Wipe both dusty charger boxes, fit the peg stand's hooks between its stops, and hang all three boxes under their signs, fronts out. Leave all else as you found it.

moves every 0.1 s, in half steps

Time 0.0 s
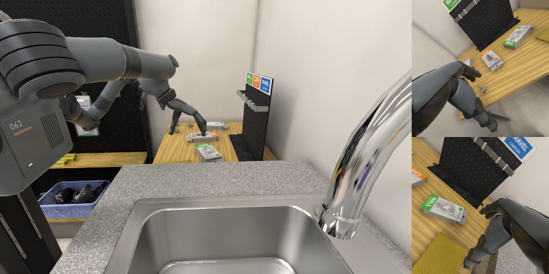C524 R485565411500600500599500512096t517487622i529606624m506607625r482607621e443501321 L429565499499600500401499489096t517513622i529394623m506393625r482393621e343579486

hold
R500494500 L500494500
R500480500e500482500 L500480500e500482500
R500464500e500464500 L500464500e500464500
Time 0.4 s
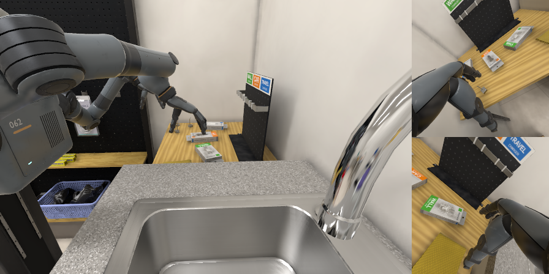C524 R485562411500600500599500512096t517487622i529606624m506607625r482607621e443500321 L429562499499600500401499489096t517513622i529394623m506393625r482393621e343578486

R499452497e500454500 L498452499e502454501
R499448497e498454499 L499448497e503454503
R500454500e500456500 L500454500e501456503
R500462500e500460500 L500462500e498460499
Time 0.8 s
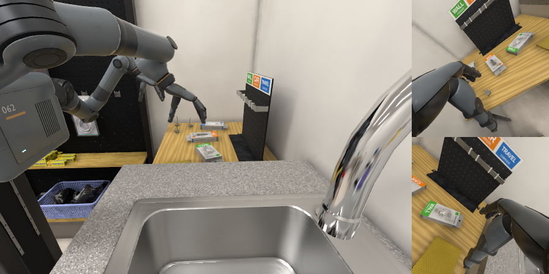C524 R485551411500600500599500512096t517487622i529606624m506607625r482607621e442490321 L429552499499600500401499489096t517513622i529394623m506393625r482393621e344568487

R500472500e502464501 L500472500e494466493
hold
hold
hold
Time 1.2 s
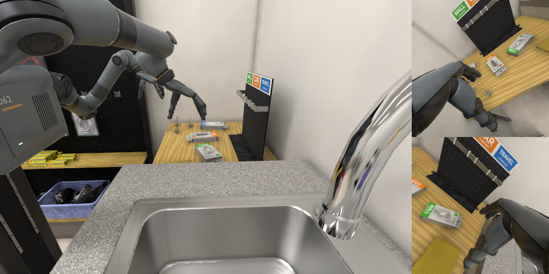C524 R485549411500600500599500512096t517487622i529606623m506607625r482607621e443485321 L429550499499600500401499489096t517513622i529394623m506393625r482393621e343563486

hold
hold
B501500498
B507500487
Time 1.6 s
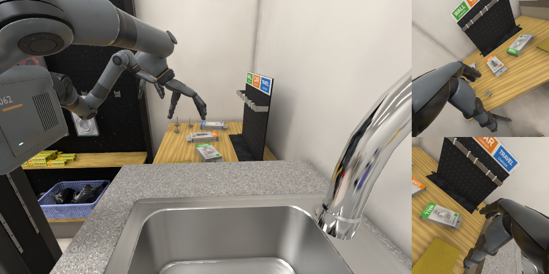C524 R485549411500600500599500512096t517487622i529606623m506607625r482607621e443485321 L429549499500600500401500489096t517513622i529394623m506393625r482393621e343563486

B516500469
R508502496 L507502498 B524499453
L513502494 B526499448
B523499456
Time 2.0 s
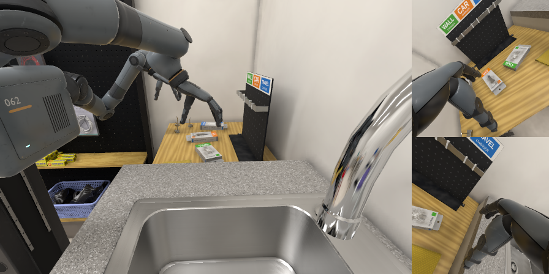C524 R501549392499600500600501499096t517487622i529606623m506607625r482607621e445485311 L457550487499600500400499502096t517513622i529394623m506393625r482393621e365563486

B514500474
R488494504 L490496505
R488494508 L486498508
hold
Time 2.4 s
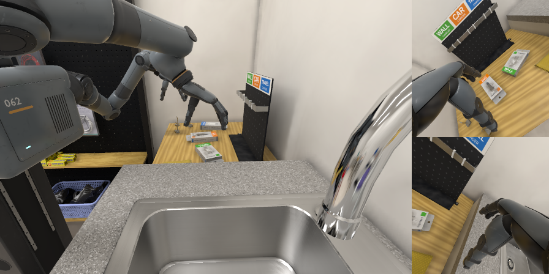C524 R502548389500600500600500496096t517487622i529606623m506607625r482607621e446485306 L461549485499600500400499505096t517513622i529394623m506393625r482393621e375563486

hold
hold
hold
hold
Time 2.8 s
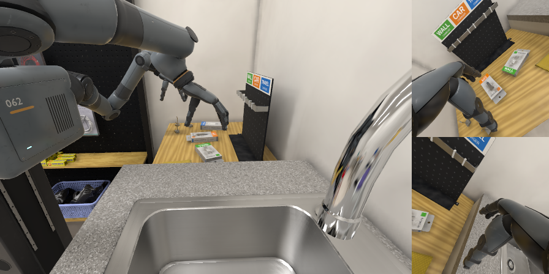C524 R503549389500600500600500496096t517487622i529606623m506607625r482607621e446485307 L461550484499600500400499505096t517513622i529394623m506393625r482393621e374563486

hold
hold
hold
R498504478500504500500 Lt500496501i500504501m500505500r500505500
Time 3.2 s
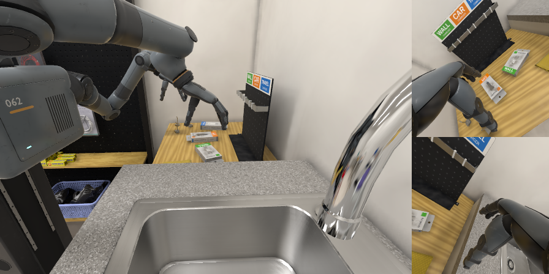C524 R503549389500600500600500496096t517487622i529606623m506607625r482607621e446485307 L461550485499600500400499505096t517513622i529394624m506393625r482393621e374563486

R491506454500508500500
R488508429500514500500 Li500504501m500505500r500505500
R487510410500518500500 Lt500495501i500505500m500505500r500505500
R484514398500520500500 Lt500491502i500505501m500501500
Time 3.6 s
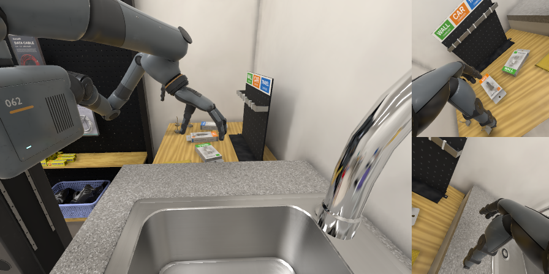C524 R500551372500600500599500485096t517487622i529606623m506607625r482607621e443484296 L461550485499600500400499505089t517507623i528402625m506400625r483401621e374563486

R483516396499520502500 Lt500497500i500501500m500502500r500502500
R482514393499520502500 Lt500495501i500502500m500502500
R482514393500522500500 Lt500490501i500506501m500504500
R482514393500522500500e455498436 Lt500502500i500500499m500501500
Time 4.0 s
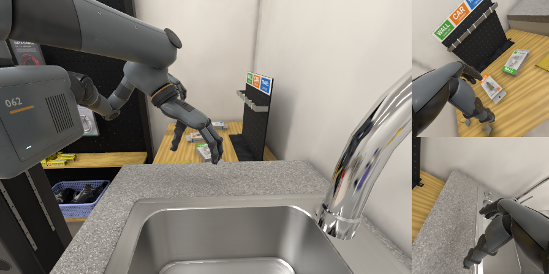C524 R496554349500600501595500469096t517487622i529606623m506607625r482607621e435484280 L461550485499600500400499505077t517498625i528406626m506403625r483402621e374563486

R484514394499520502500 Li500498499
R484514394497520501500
R482516393497522501500
R482514393499522502500
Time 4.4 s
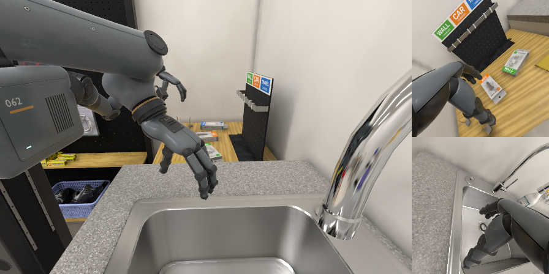C524 R493557326500600500589500455096t517487622i529606623m506607625r482607621e424486266 L461550485499600500400499505085t517504624i528403624m506402625r483402621e374563486

R482516393499520502500
R483514398500520500500
R486512405500518500500
R488512423497516501500e458506476
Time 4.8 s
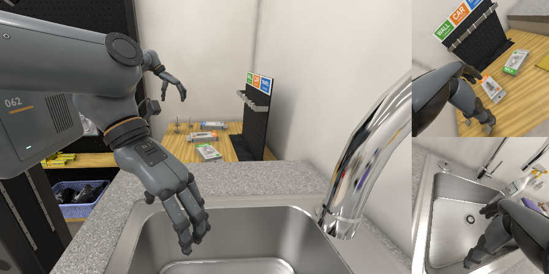C524 R489560304500600501582501443096t517487622i529606623m506607625r482607621e411490255 L461549484499600500400499505085t517504624i528403624m506402625r483402621e374563486

R490508445497512501500
R496502471
hold
hold
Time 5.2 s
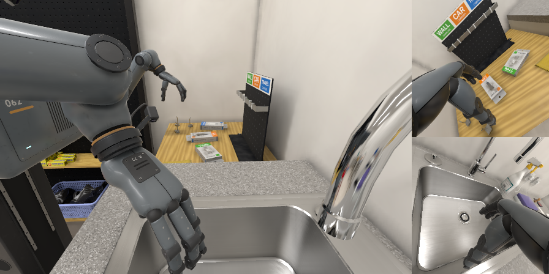C524 R488561299500600500580500440096t517487622i529606623m506607625r482607621e407490253 L461549485499600500400499505085t517504624i528403624m506402625r483402621e374563486

hold
hold
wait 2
R501500503
hold
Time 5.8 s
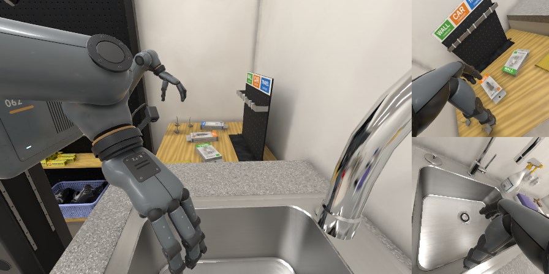C524 R489561299500600500580500440096t517487622i529606623m506607625r482607621e407490253 L461549485499600500400499505085t517504624i528403624m506402625r483402621e374563486

R500500500
hold
hold
L502502494500504500500
L511510481501514503500
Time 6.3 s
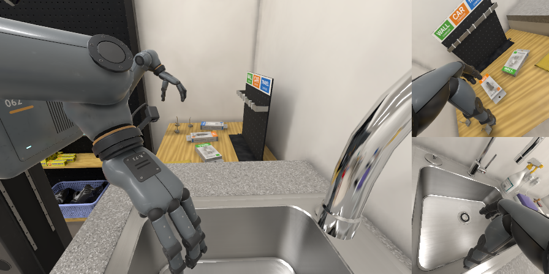C524 R489561299500600500580500440096t517487622i529606623m506607625r482607621e407490253 L461550484499600500400499506085t517504624i528403624m506402625r483402621e374563486

L524520464500528504500e521502501
L534528444502542505500e534504500
L539536423502554505500e543504499
L541544406502566505500e549502499
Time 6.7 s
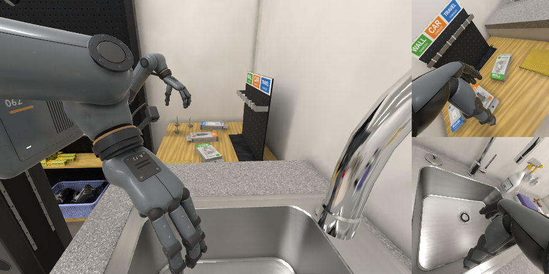C524 R489561299500600500580500440096t517487622i529606623m506607625r482607621e407490253 L468556472496600502406495535085t517504624i528403624m506402625r483402621e381564486

L539548395502576505500e555500497
L535550383501582503500
L526550377500584500500
L516552378498586499500
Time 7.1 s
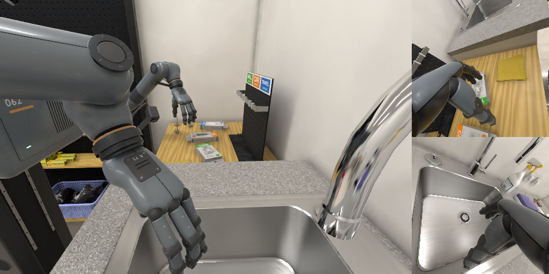C524 R489561299500600500580500440096t517487622i529606623m506607625r482607621e407490253 L475566448496600507442492581085t517504624i528403624m506402625r483402621e393563485

L505552382496586500500e562488495
L497548392494580500500e555482497
L488546406494572500500e550484493
L483542419492566499500e543486493
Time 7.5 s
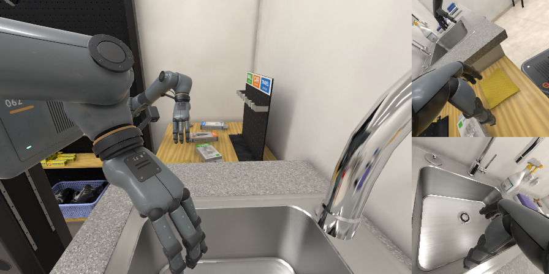C524 R489561299500600500580500440096t517487622i529606623m506607625r482607621e407490253 L475577425499600506499494600085t517504624i528403624m506402625r483402621e406560484

L481536435492556499500e536486494
L483530449491544501500e527488495
L485522465493530502500e521490495
L489514479496520500500e511494498
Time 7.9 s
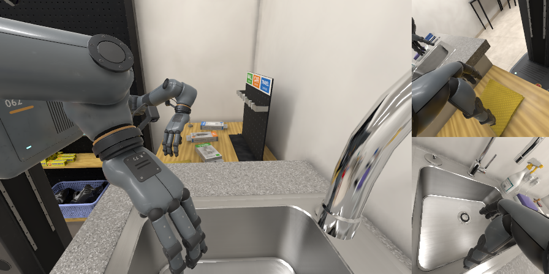C524 R489561299500600500580500440096t517487622i529606623m506607625r482607621e407490253 L472583413500600501533499594085t517504624i528403624m506402625r483402621e413557483

L495506492e504498500
L499502497e500500500
L500500500500500500500
L500500500
hold
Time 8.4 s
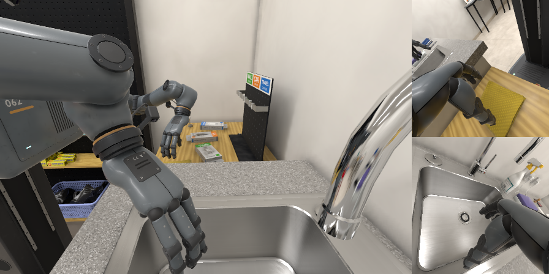C524 R489561299500600500580500440096t517487622i529606623m506607625r482607621e407490253 L471584412500600500537500593085t517504624i528403624m506402625r483402621e413557483

L500508500t500497499i499507500m500505500r500505500
L500520500
L501534498t500497499i499506500m500505500r500505500
L503546499t500495500i499506500m500505500r500505500
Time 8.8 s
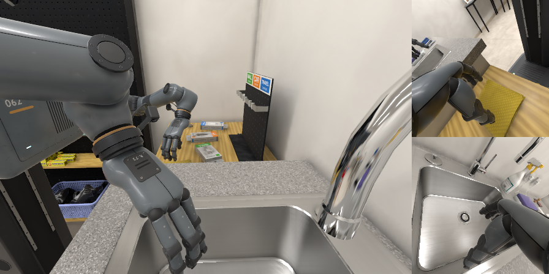C524 R489561299500600500580500440096t517487622i529606623m506607625r482607621e407490253 L471588411500600500537500593076t517501623i528410624m506407625r483407621e412558482

L503554499t500493500i499507500m500505500r500505500
L503556499t500493500i499506500m500505500r500505500
L503550499t500494500i499506500m500505500r500505500
L502542501t500494500i499506500m500505500r500505500
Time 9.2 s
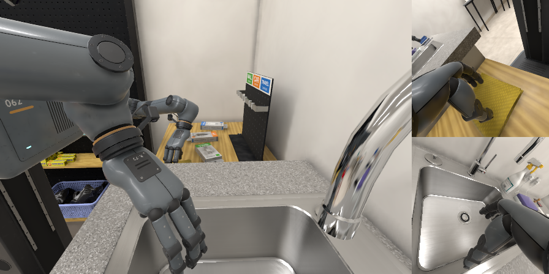C524 R489561299500600500580500440096t517487622i529606623m506607625r482607621e407490253 L472600411500600500537500593061t517494623i527417624m506413625r484413621e411562481

L500532500t500494500i500505500m500505500r500505500
L500522500t499495500i500505500m500505500r500505500
L499514502t499495500i500505500m500505500r500505500
Lt500496500i500504500m500505500r500505500
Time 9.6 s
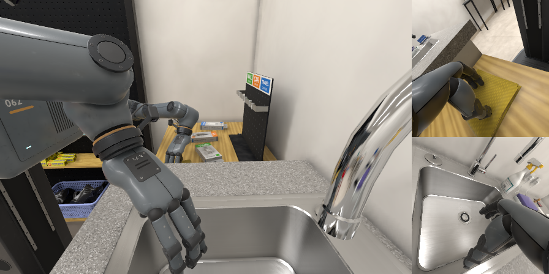C524 R489561299500600500580500440096t517487622i529606623m506607625r482607621e407490253 L472605411500600500537500593050t517488623i526424624m506419624r484419621e410563480

Lt500495500i500504500m500505500r500505500
Li500504500m500505500r500505500
Lt500495500i500504500m500505500r500505500
Lt500495500i500504500m500505500r500505500
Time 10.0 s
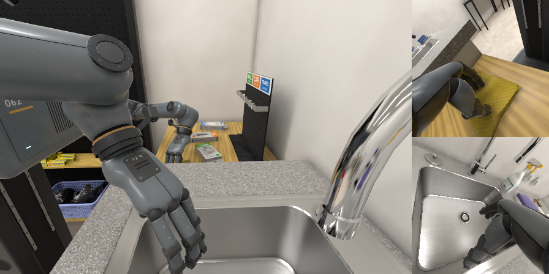C524 R489561299500600500580500440096t517487622i529606623m506607625r482607621e407490253 L472605411500600500537500593042t517485623i526428624m506425624r485425621e410563480

Li500504500m500505500r500505500
Lt500495500i500504500m500505500r500505500
L500504500t500495500i500504500m500505500r500505500
Lt500495500i500504500m500505500r500505500
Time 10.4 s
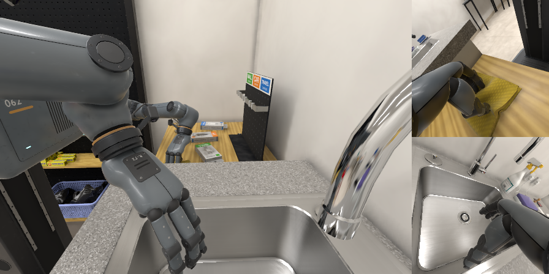C524 R489561299500600500580500440096t517487622i529606623m506607625r482607621e407490253 L472605411500600500537500593033t516481624i525432624m506430624r486432621e410563480

Lt500495500i500504500m500505500r500505500
Lt501494500i500504500m500505500r500505500
Lt501494500i500504500m500505500r500505500
Lt500494500i500505500m500505500r500505500
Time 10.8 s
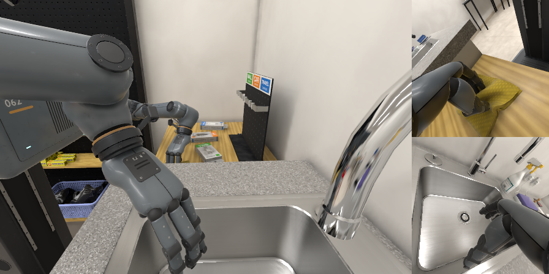C524 R489561299500600500580500440096t517487622i529606623m506607625r482607621e407490253 L472605411500600500537500593024t517477624i525436625m506436624r486438621e410563480

Lt500494500i500505500m500505500r500505500
Lt500493500i500505500m500505500r500505500
Lt500493500i500505500m500505500r500505500
Lt500493500i500505500m500505500r500505500
